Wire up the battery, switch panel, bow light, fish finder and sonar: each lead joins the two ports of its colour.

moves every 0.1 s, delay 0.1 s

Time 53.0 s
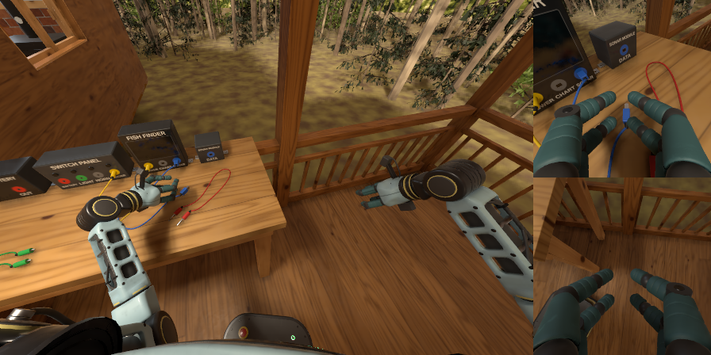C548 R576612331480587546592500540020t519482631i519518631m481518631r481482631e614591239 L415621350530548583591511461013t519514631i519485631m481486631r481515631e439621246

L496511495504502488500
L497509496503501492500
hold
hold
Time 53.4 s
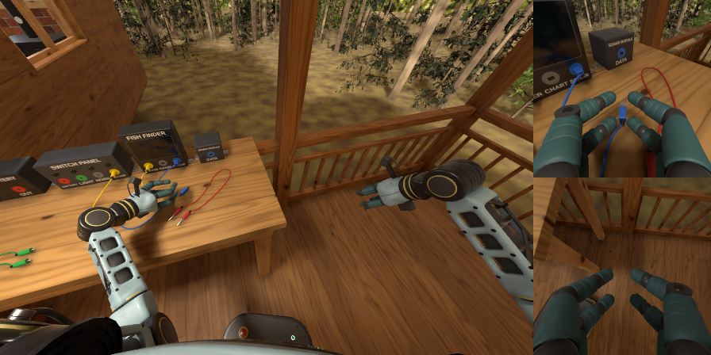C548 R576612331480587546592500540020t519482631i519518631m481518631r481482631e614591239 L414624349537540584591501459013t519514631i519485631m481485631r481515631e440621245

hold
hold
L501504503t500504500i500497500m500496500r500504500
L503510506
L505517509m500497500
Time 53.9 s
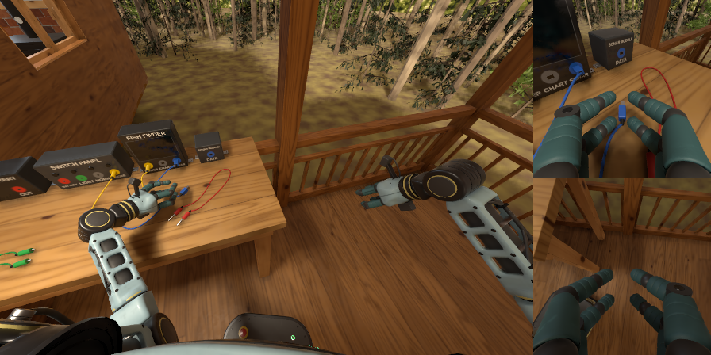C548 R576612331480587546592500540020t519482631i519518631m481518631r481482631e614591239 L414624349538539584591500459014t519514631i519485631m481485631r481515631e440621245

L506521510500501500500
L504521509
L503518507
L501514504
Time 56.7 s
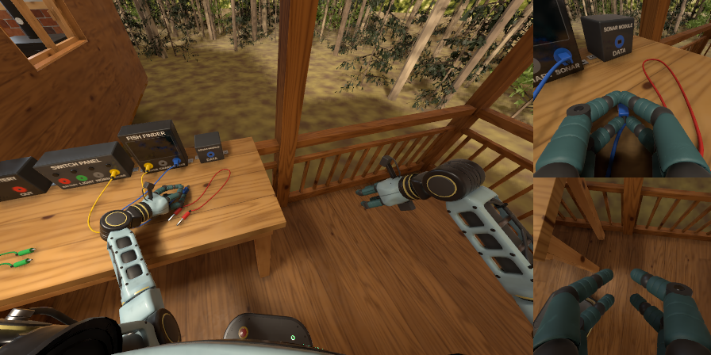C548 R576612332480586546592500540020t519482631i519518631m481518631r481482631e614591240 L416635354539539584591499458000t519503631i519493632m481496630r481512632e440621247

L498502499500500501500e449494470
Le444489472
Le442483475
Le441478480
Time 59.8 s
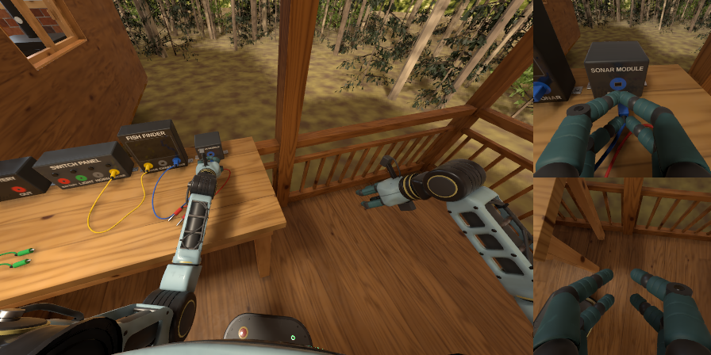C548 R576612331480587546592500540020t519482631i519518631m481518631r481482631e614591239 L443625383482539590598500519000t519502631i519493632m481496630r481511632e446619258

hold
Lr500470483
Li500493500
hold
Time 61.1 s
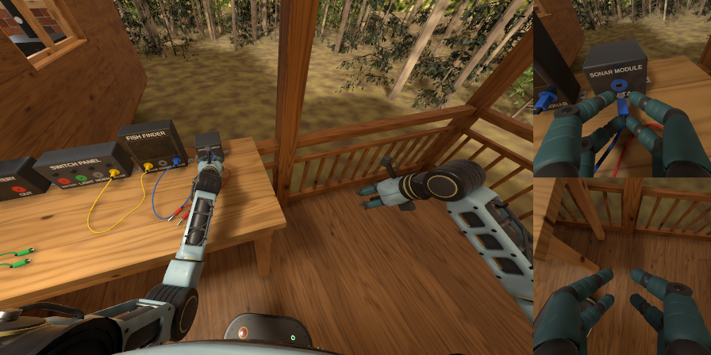C548 R576612331480587546592500540020t519482631i519518631m481518631r481482631e614591239 L443625384476541588597518518015t519515631i519484631m481495631r481512632e447618260

L502499502493501522500
L502500502492501522500e498495512
L502500502492500522500
L502500502493500523500
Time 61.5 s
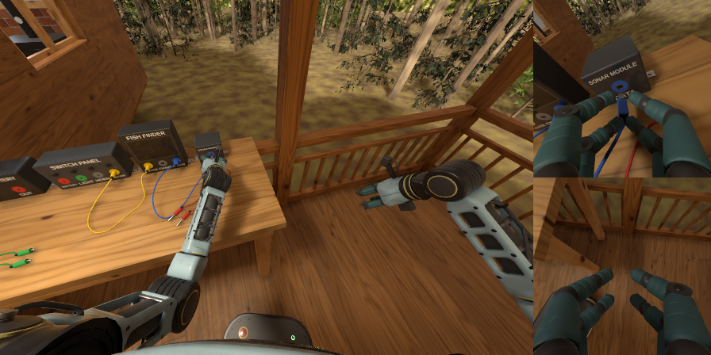C548 R576612331480586546592500540020t519482631i519518631m481518631r481482631e614591239 L444625385466541585589544515015t519515631i519484631m481495631r481512632e447617264

L503500502493500522500
L502501502493500522500
L502501503492501522500
L502502502492501522500
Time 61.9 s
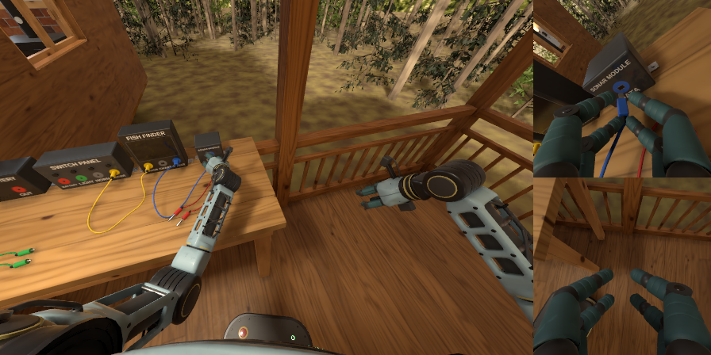C548 R576612331480587546592500540020t519482631i519518631m481518631r481482631e614591239 L444625386456538582576564511015t519515631i519484631m481495631r481512632e447615268

L501502502492501522500
L501502502493501522500
L501502502493500522500
L501503501493500523500
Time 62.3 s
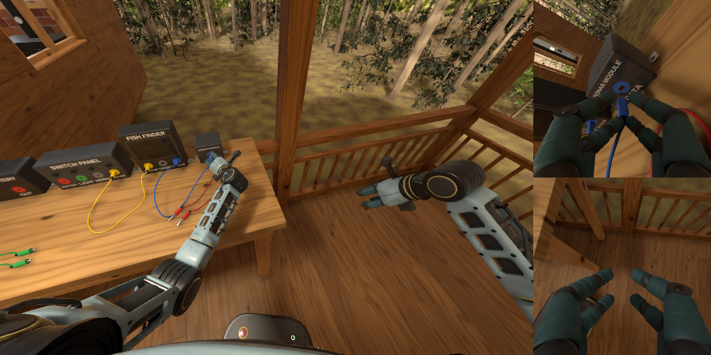C548 R576612331480587546592500540020t519482631i519518631m481518631r481482631e614591239 L445626387447531579554584502015t519515631i519484631m481495631r481512632e448613271

L500503501493500522500
L500503501492501522500
L499503501493501519500
L499503501494501517500
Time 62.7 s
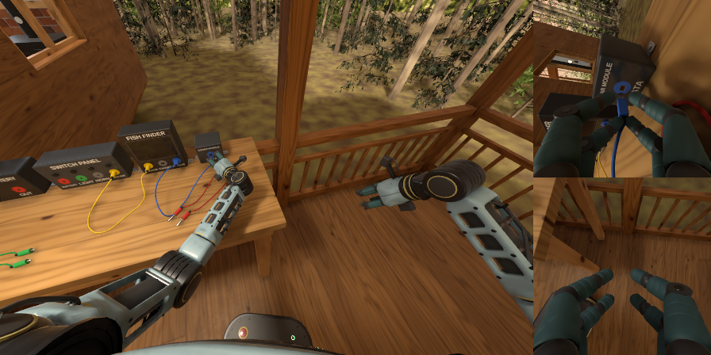C548 R576612331480587546592500540020t519482631i519518631m481518631r481482631e614591239 L445627388441524577532594496015t519515631i519484631m481495631r481512632e448611275

L499502502496500513500
L499501502497500509500
L499500501498500505500
hold
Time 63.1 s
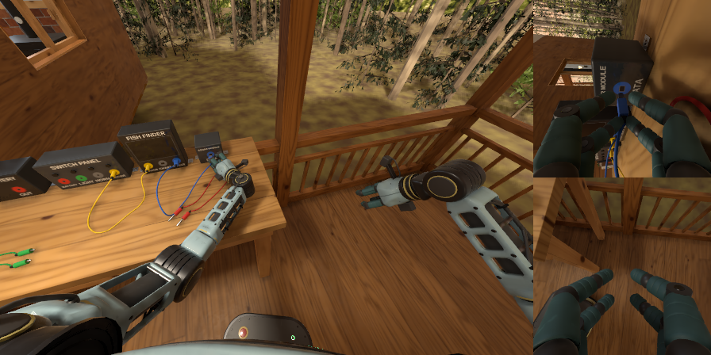C548 R576612331480587546592500540020t519482631i519518631m481518631r481482631e614591239 L445628389437518576516598490015t519515631i519484631m481495631r481512632e448610277

hold
hold
Lt500491500
Lt500486497
hold
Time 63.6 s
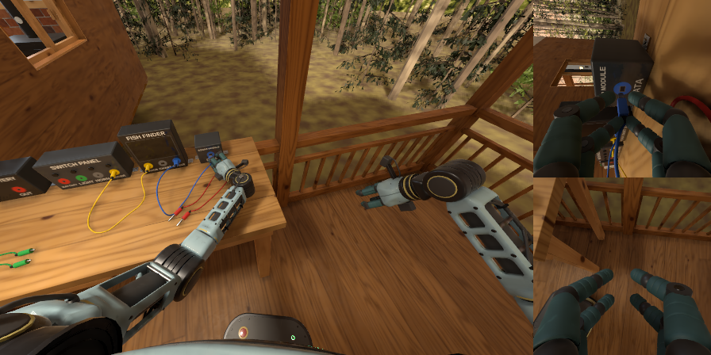C548 R576612331480587546592500540020t519482631i519518631m481518631r481482631e614591239 L445628389437517576514598489015t519515631i519484631m481495631r481512632e448609277

hold
hold
Lm500519489r500478490
hold
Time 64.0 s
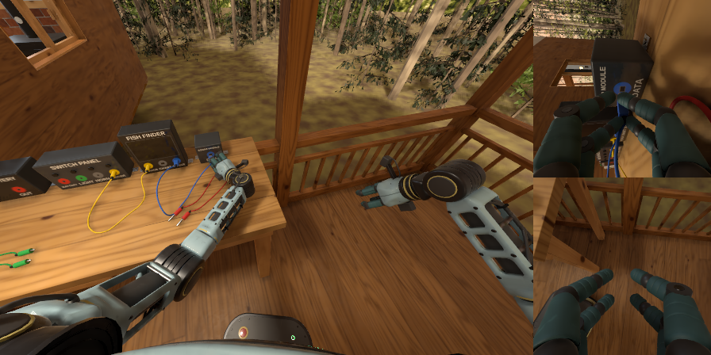C548 R576612331480587546592500540020t519482631i519518631m481518631r481482631e614591239 L445628389437517576514598489001t519502628i519484631m481495631r481512632e448609277

hold
hold
L499500500500500501500
L498502502500500502500
L498503504
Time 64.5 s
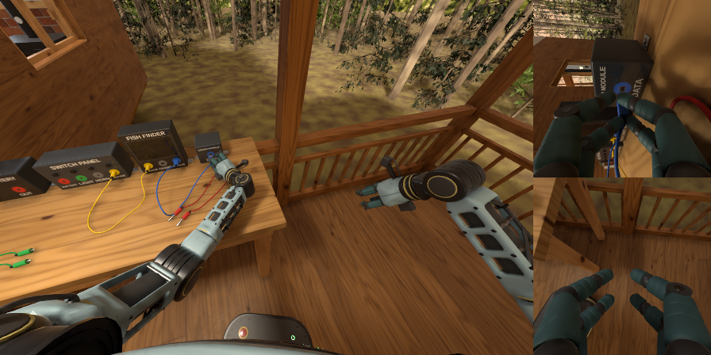C548 R576612331480587546592500540020t519482631i519518631m481518631r481482631e614591239 L445628389437517576514598489001t519501628i519484631m481495631r481512633e448609278

L497504505501501501500
L497503505
L497502505
L497501505
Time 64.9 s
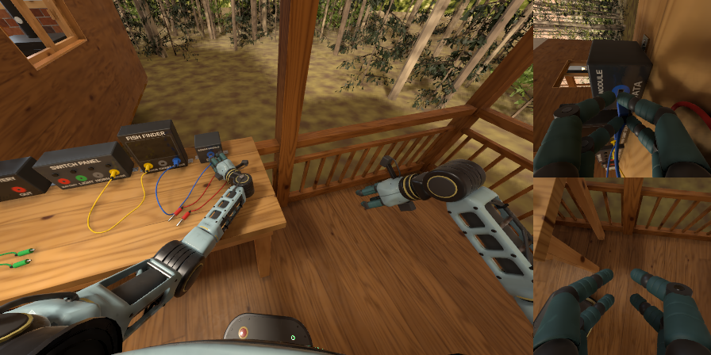C548 R576612331480587546592500540020t519482631i519518631m481518631r481482631e614591239 L445629391437515576512599489001t519501628i519484631m481495631r481512633e448608279

L498500505
L498500506500500502500
L498500506499500505500
L497501506498500506500
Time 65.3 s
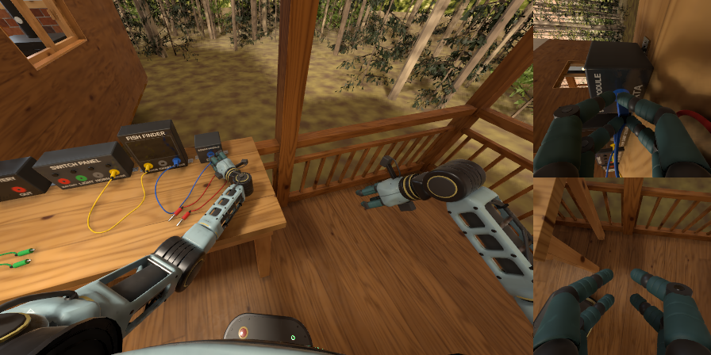C548 R576612331480586546592500540020t519482631i519518631m481518631r481482631e614591239 L444629393437515576511599490001t519501628i519484631m481495630r481512633e449607281

L496501507499500502500
L496500508500500499500
L496500508
L495500509
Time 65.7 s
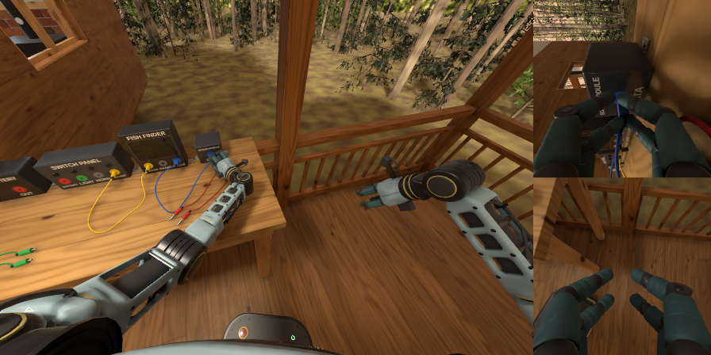C548 R576612331480586546592500540020t519482631i519518631m481518631r481482631e614591240 L444630395436513576507599489001t519501628i519484631m481496630r481513633e449604285

L495501511500501499500
L495501511
L495501511
hold
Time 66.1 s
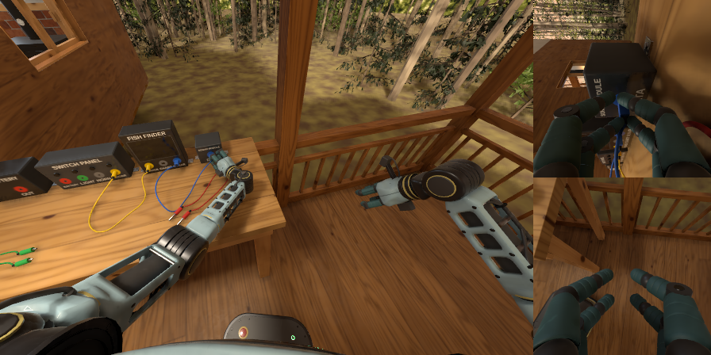C548 R576612332480586546592500540020t519482631i519518631m481518631r481482631e614591241 L443629397436513575508599489001t519501628i519484631m481496629r481513633e450602288

Lm500511495
hold
Lr500483493
hold
L497501504
L498501500
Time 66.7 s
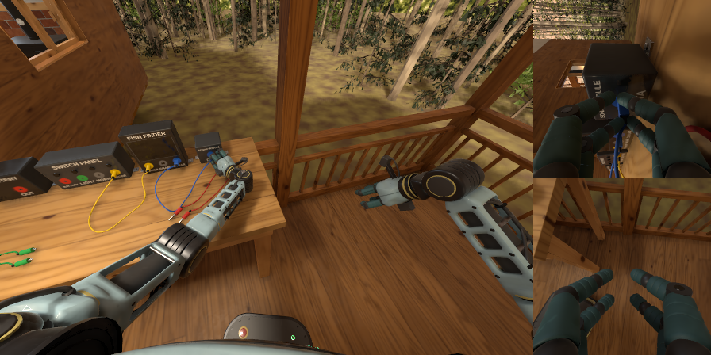C548 R576612332480586546592500540020t519482631i519518631m481518631r481482631e614591241 L443629397435514575508599489001t519501628i519484631m481496629r481513633e450602288

L499501498
L499501496
L499500496
L499500496
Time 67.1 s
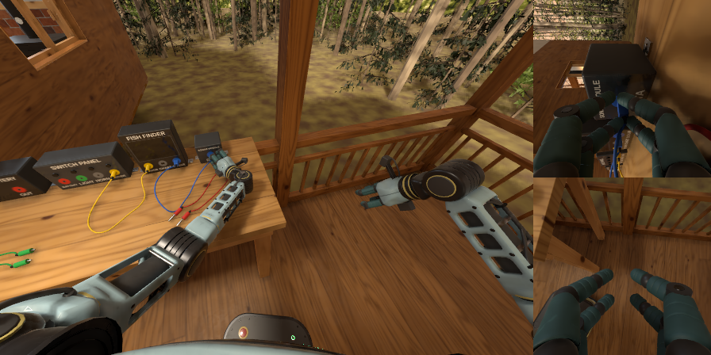C548 R576612331480587546592500540020t519482631i519518631m481518631r481482631e614591240 L443629396436514576508599489001t519501628i519484631m481495630r481512633e450603285

Lm500513494
Lm500512494
Lm500511495
hold
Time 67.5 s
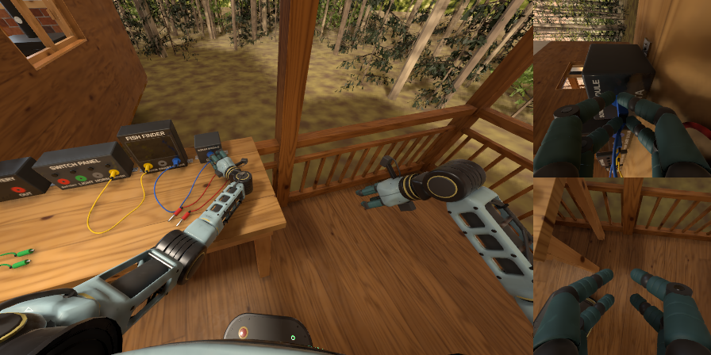C548 R576612331480587546592500540020t519482631i519518631m481518631r481482631e614591239 L443630395437514576508599489001t519501628i519484631m481494630r481512633e449604284

Lt500513503i500501500m500490501r500503498
L499499498m500489501
L502496497m500489500r500504498
L509490493m500495500
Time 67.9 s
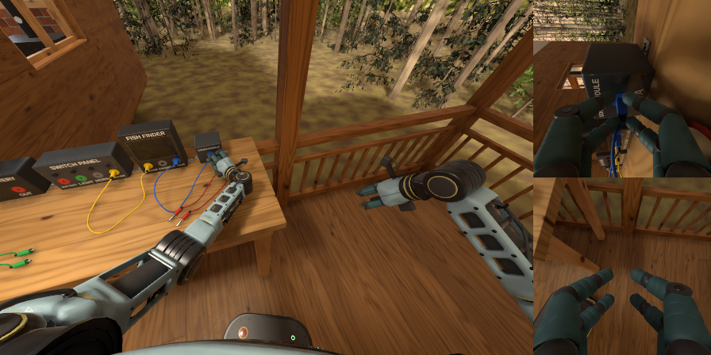C548 R576612331480587546592500540020t519482631i519518631m481518631r481482631e614591239 L443630395437514576508599489010t519511630i519485631m481488631r481513631e449605283

L515485488499501498500m500500499r500502499
L518480480497503492500m500502500
L515478475496506486500r500499500
L509478473495508482500r500499501e492522468
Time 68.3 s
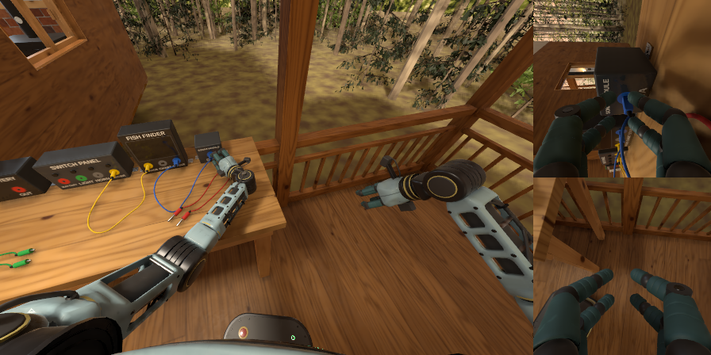C548 R576612331480587546592500540020t519482631i519518631m481518631r481482631e614591239 L448626391438517577511599487013t519514631i519485631m481484631r481516630e450607280

L504480474495510481500m500501500
L500483475495512481500
L499484475496512480500r500499500
L497485474497512479500
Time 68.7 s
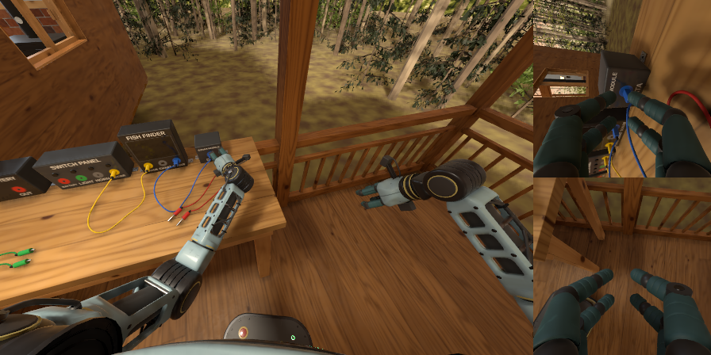C548 R576612331480587546592500540020t519482631i519518631m481518631r481482631e614591239 L451620384450532580528594480013t519514631i519485631m481485631r481515631e447614269

L496485472497511479500
L494485471496510479500
L492485470496508478500
L491486469495506478500
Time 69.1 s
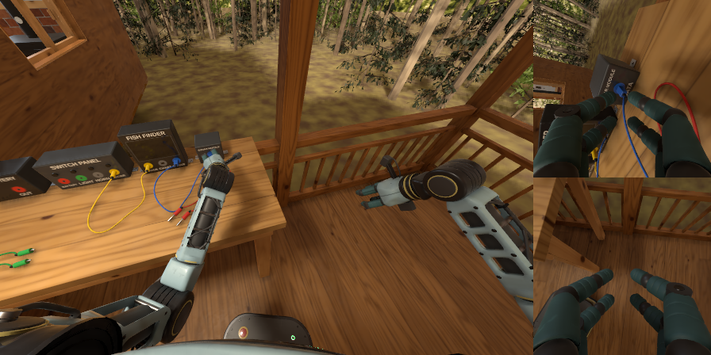C548 R576612331480587546592500540020t519482631i519518631m481518631r481482631e614591239 L451615375471545584546584471013t519514631i519485631m481485631r481515631e443618260

L490487468493504478500
L489489467491502478500
L487490468488501479500e499500498
L486492469486499480500
